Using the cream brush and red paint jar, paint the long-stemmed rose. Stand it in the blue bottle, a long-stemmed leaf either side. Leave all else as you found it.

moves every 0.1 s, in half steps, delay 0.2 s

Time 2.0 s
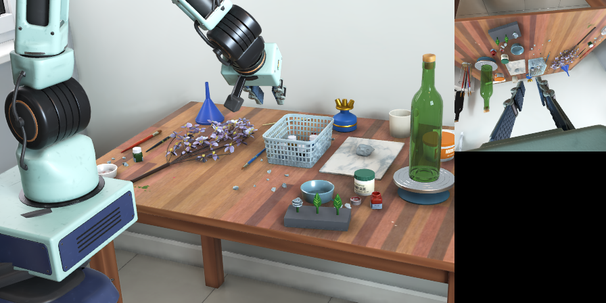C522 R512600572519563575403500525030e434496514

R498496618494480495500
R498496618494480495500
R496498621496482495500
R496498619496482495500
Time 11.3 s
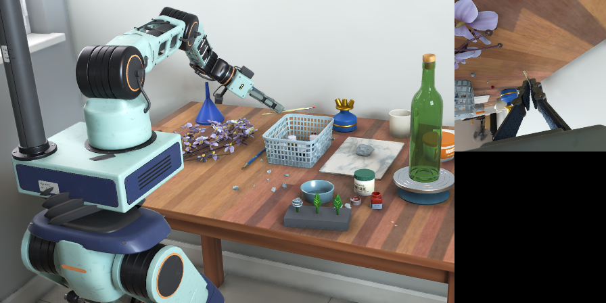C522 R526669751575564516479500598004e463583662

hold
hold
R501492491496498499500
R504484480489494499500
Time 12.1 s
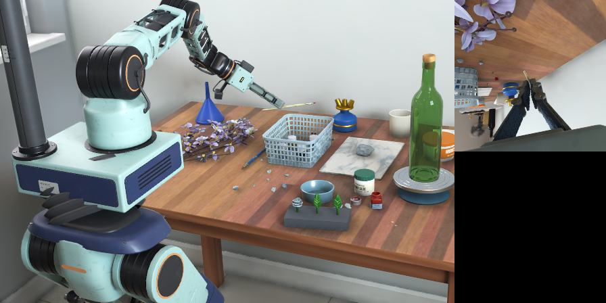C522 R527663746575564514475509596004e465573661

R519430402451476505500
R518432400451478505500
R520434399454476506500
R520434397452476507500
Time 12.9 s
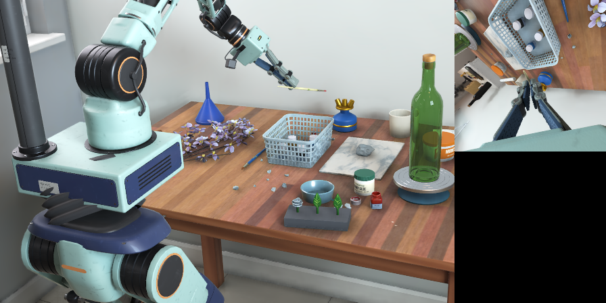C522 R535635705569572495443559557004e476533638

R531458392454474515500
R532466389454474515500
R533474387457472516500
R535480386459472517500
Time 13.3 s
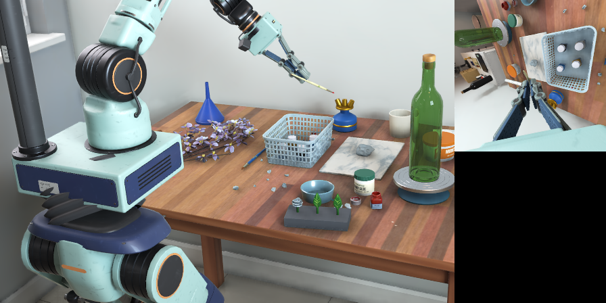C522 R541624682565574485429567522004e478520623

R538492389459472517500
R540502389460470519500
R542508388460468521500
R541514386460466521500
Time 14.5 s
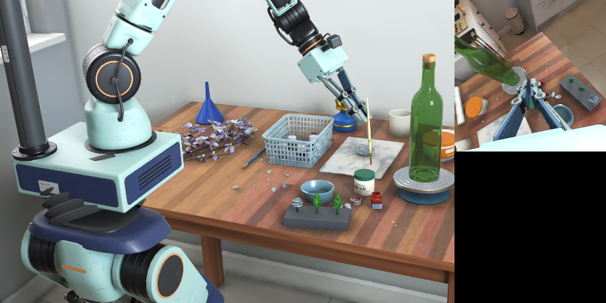C522 R567631610550578462433508426004e488513593

R503516495496498501500
hold
hold
hold
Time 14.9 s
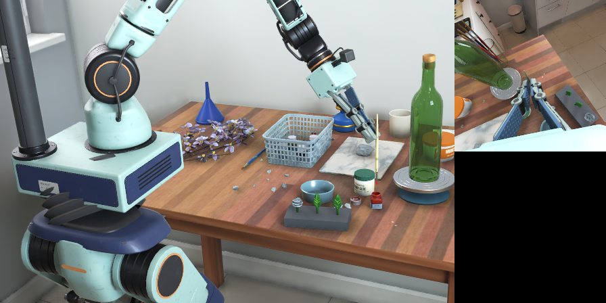C522 R569638604549578461439499421004e493517592

R500510500
R498520501
R498526501
R500528500
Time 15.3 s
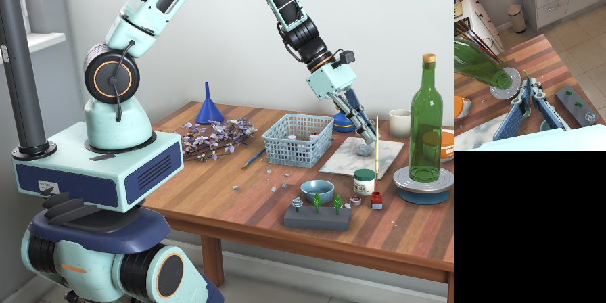C522 R569639604549578461438499421004e494517592

R500528500502498499500
R500528500
R500524500500500500500
R501520502
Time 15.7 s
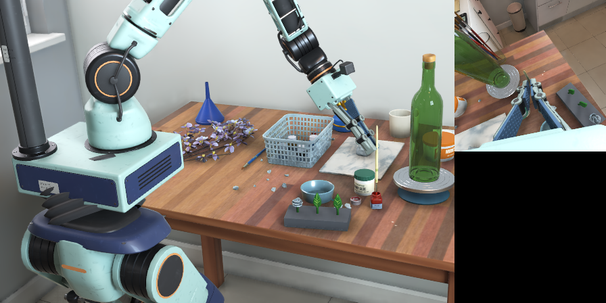C522 R569645604549578461439500421004e496520593

R500512500
R500504500
hold
hold
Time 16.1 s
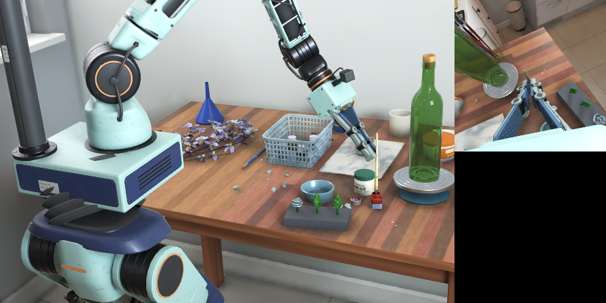C522 R569649604549578461439499421004e499523595

hold
R500486500
R500472500
R500462500
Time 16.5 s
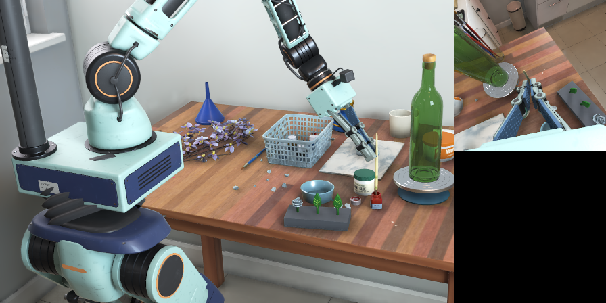C522 R569649604549578461439499421004e499523595

R497456499
R487446498500502500500
R473440494500504500500
R446442488500508500500
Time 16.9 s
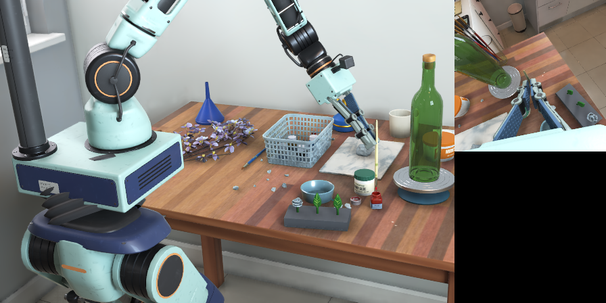C522 R569640604549578461439500421004e494518593

R417446484499512498500
R402454481499512498500
R397466480500514500500
R395484479501516502500
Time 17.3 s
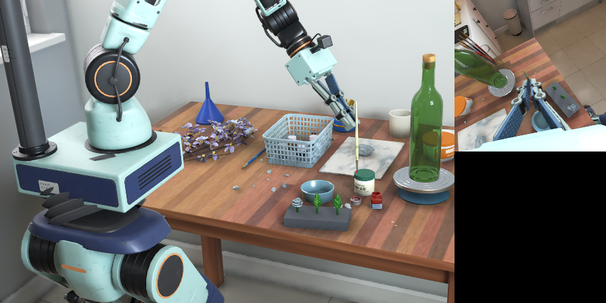C522 R555627601548577459434501425004e482508590

R392504478499514503500
R407526479497512503500
R426540484499510504500
R455540491499508504500
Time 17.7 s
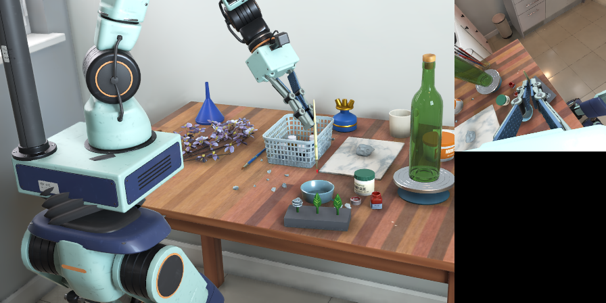C522 R532625596544577455428501431004e467501588

R480532498
R496518499
R500506500
hold
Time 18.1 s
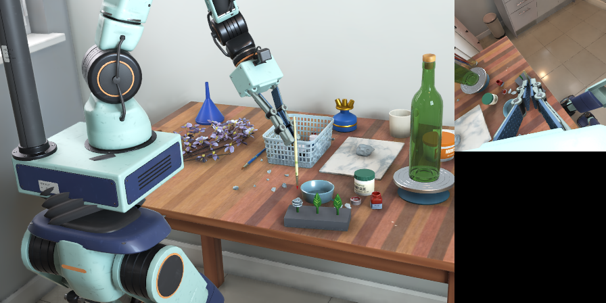C522 R523633595540578452424499435004e469502591

hold
R491508499e505502496
R484516495e508504499
R490518482499498498500e510504499
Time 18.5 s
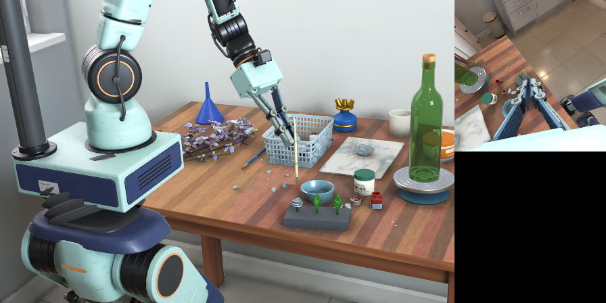C522 R523633595541578452425499434004e470502591

R503520476e514504498
R520520483
R532518500
R528512521
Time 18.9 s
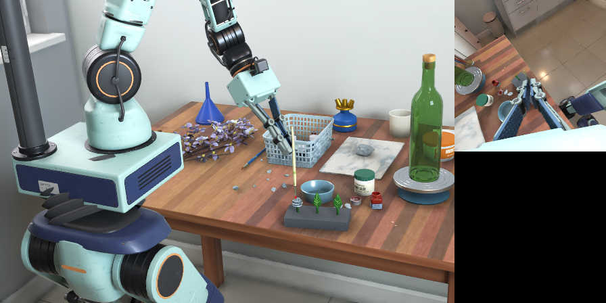C522 R522637591541578452425499434004e472504591

R514508531
R495502531
R483500526
R473500513
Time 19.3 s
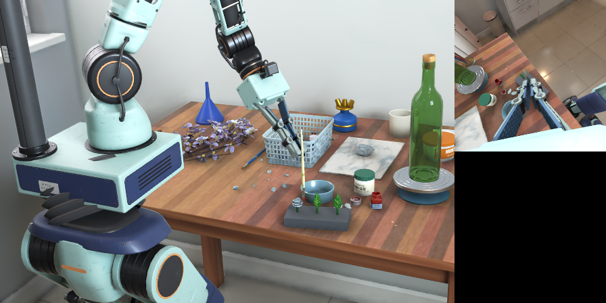C522 R527640595541578452425499434004e478507593

R470500497
R476500483
R487500473
R501500470501502502500
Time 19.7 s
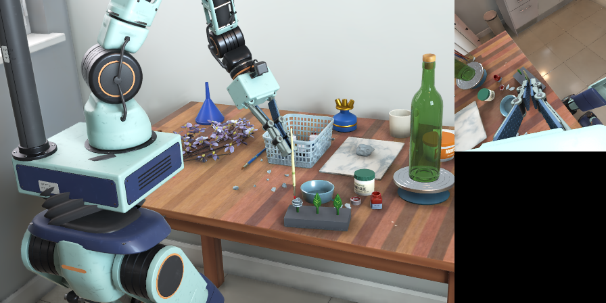C522 R521640597542577453425500434004e476506595

R517500474
R527500487
R530500503
R524500517
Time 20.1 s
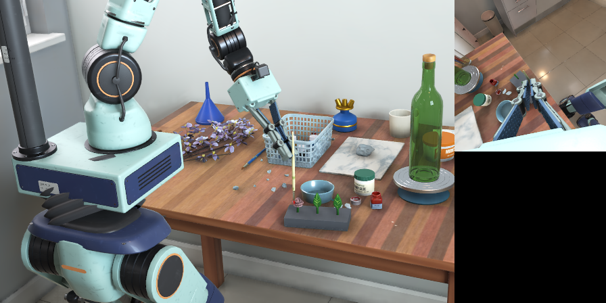C522 R523640591541578452425499434004e475505593

R513500527
R499500530
R485500526
R475500512
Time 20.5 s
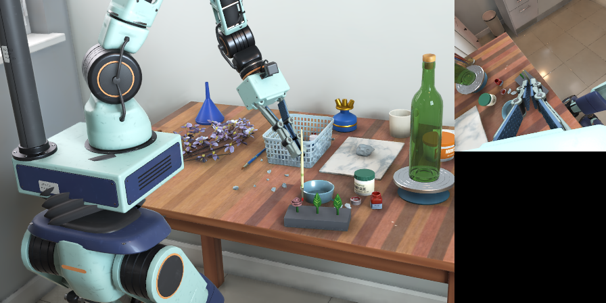C522 R527640595541578452425499434004e478507594

R468500498
R474500483
R485500473
R503500470
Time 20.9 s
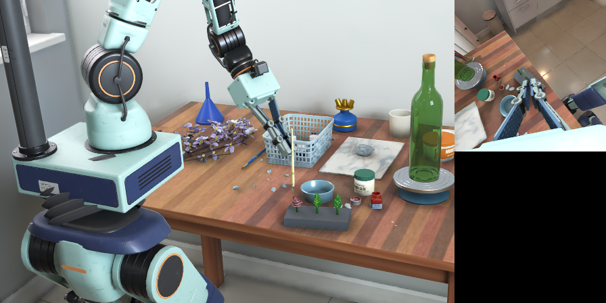C522 R521640597541578452425499434004e476506595

R517500476
R525500488
R530500503
R524500517
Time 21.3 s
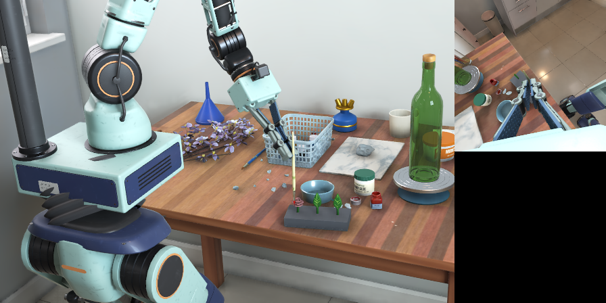C522 R523640591541578452425499434004e475505593

R515500527e516508503
R500500532
R484500524
R473500513
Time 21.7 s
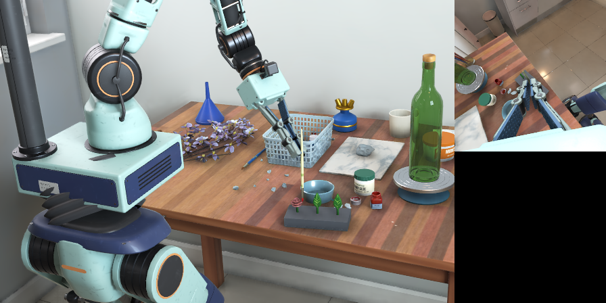C522 R527640595541578452425499434004e478507593

R468500498
R476500483
R487500473
R501500470
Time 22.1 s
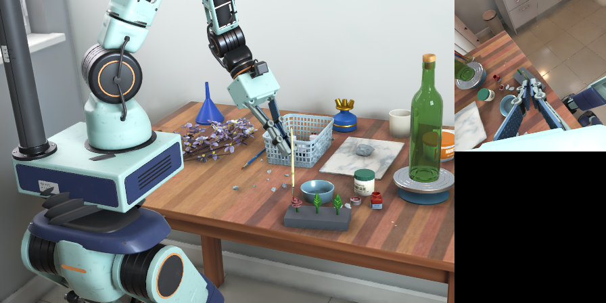C522 R521640597541578452425499434004e477506595

R515500474
R527500487
R530500503
R524500517
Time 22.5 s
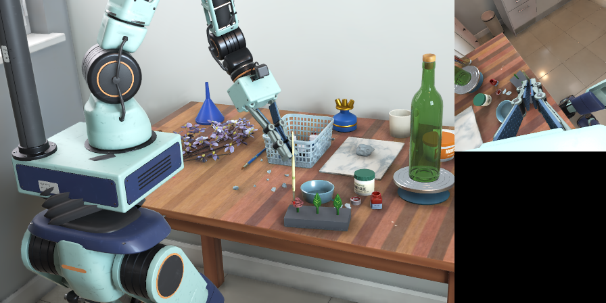C522 R522640591541578452425499434004e475505593

R515500527
R499500530
R483500526
R473500513
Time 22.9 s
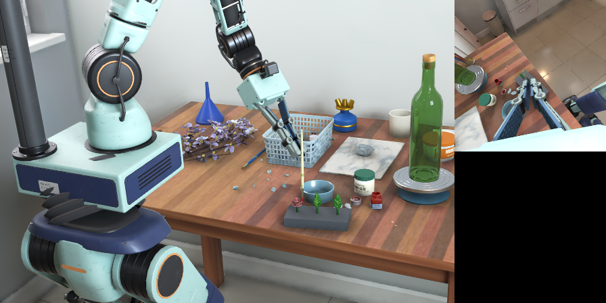C522 R527640595541578452425499434004e478507593

R470500497
R476500483
R485500473
R503500470
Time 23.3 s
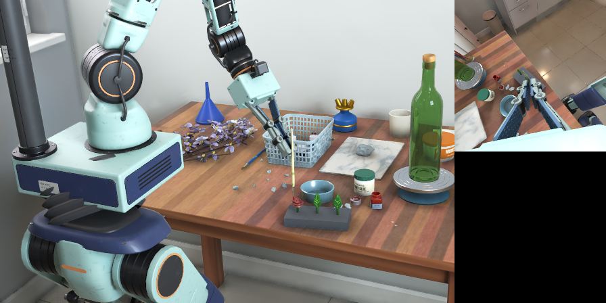C522 R521640597541578452425499434004e476506595

R517500476
R525500488
R530498501
R528494514
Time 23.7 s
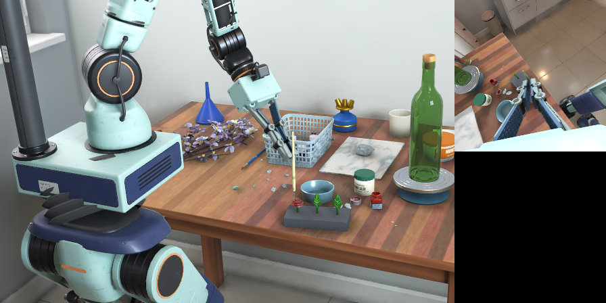C522 R523640591541578452425499434004e475505593

R519490521
R508478518
R501468510
R497464505
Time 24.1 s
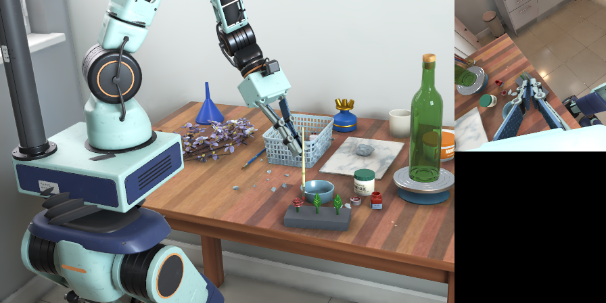C522 R528638594541578452425499434004e477506593

R498468501
R500482500
R500496500
hold
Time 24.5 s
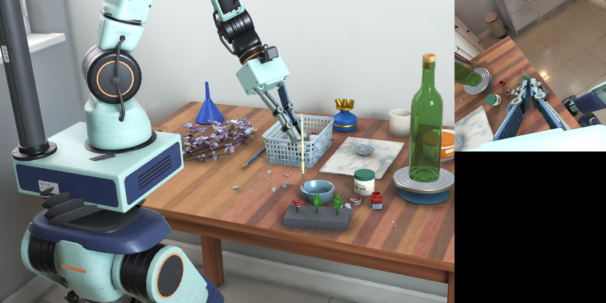C522 R527631595541578453425499434004e470502591

hold
R493516498
R487530500501498497500e523512507
R488530514
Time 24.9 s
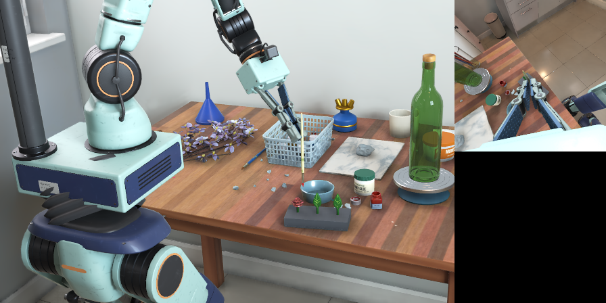C522 R527631595541578452425499434004e470502591

R488522523
R481520514
R472520498
R475514481
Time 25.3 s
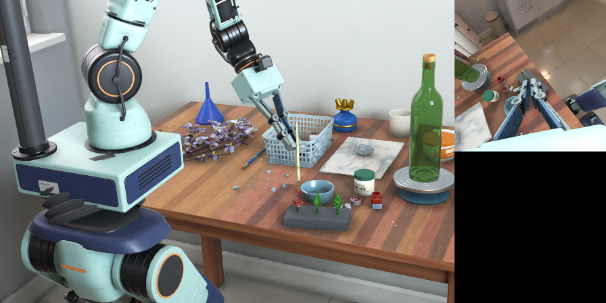C522 R524637598542578453425500434004e475505593

R486506471
R503502470
R517500474
R525500488
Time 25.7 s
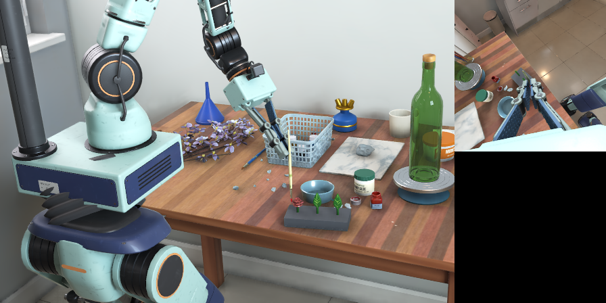C522 R520640594542578453425501433004e475505594

R530500503
R524500517
R515500527
R496500528500500500500
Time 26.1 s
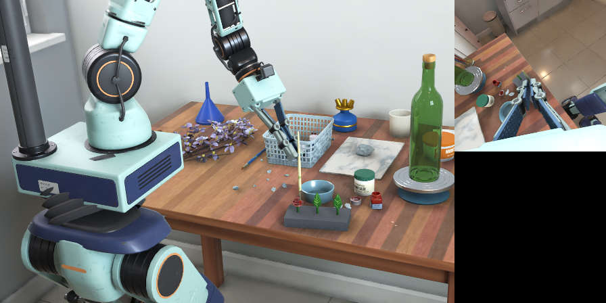C522 R526640592542578453425500434004e476506593

R483500524
R475498512
R472500496
R476500483
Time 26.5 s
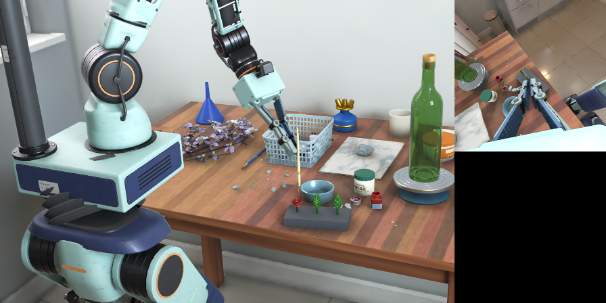C522 R524640598542578453425500434004e477507595

R486500475
R502500472
R516500476
R525500488
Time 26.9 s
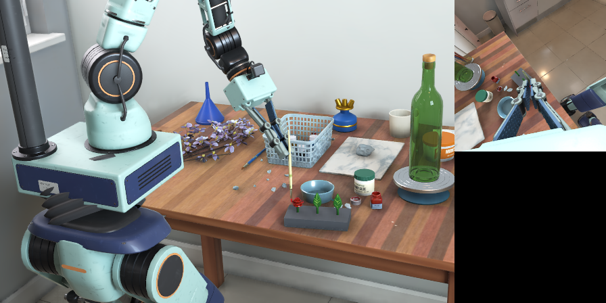C522 R520640594542578453425500434004e475505594

R530500501
R524500517
R515500527
R498500528
